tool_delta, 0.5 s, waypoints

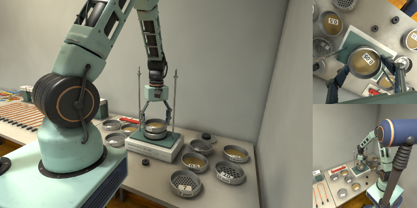R 2 336 740, 0 100 0, -94 0 -33, 108. Base. Camera 465, 0 31 95, 100 -2 0

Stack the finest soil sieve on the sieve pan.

R501500513500500500488
